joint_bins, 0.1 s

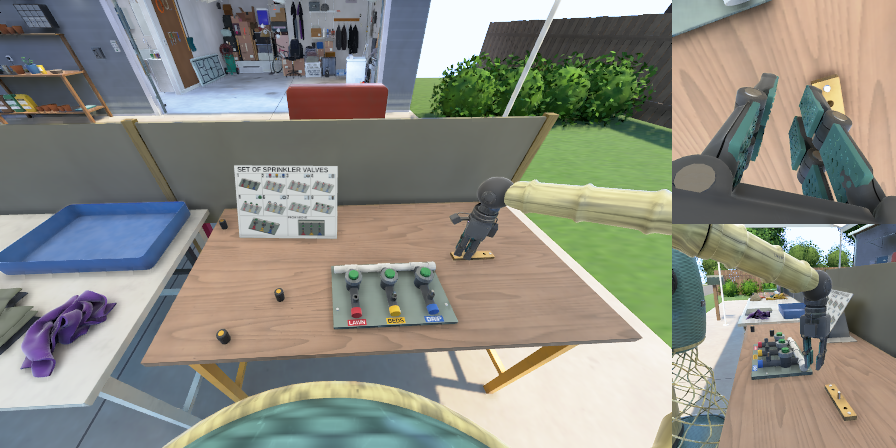R joints 129 66 38 111 -81 -71 -22, 653 -445 95, -1 0 -100, 85 -52 -1, 23. Torso joints 608. Base. Head 0 41. Camera 135 -1 665, 76 -1 -65, -1 -100 0

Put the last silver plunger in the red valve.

125 126 127 118 131 130 119 53 128 128 128 128 128 128
